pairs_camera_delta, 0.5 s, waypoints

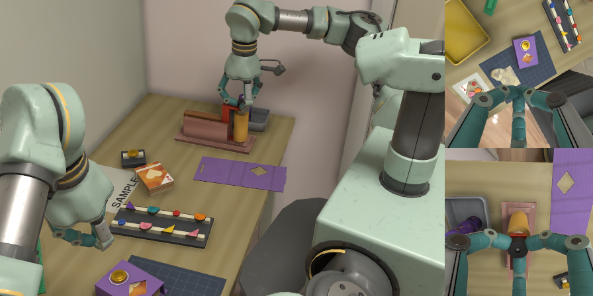R 48 -106 1272, -2 83 56, -72 37 -58, 18, tips 0 -19 132, 14 9 132, -13 9 131. L -182 126 710, 5 66 75, 25 -74 63, 0, tips 0 7 146, 6 -5 147, -7 -4 147. Base. Camera 744, 2 -83 -56

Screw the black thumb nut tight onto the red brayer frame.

R: position x=+1 y=-1 z=+0 rotation rx=-1.4 ry=+51.8 rz=+35.1 grip=-15 thumb thumb_x=+0 thumb_y=+9 thumb_z=-5 index index_x=-11 index_y=-9 index_z=-8 middle middle_x=+10 middle_y=-9 middle_z=-8 | L: position x=+1 y=+0 z=+0 thumb thumb_x=+0 thumb_y=-3 thumb_z=-2 index index_x=-4 index_y=+3 index_z=-2 middle middle_x=+4 middle_y=+2 middle_z=-3 | base forward=+0 left=+0 turn_left=+0.0
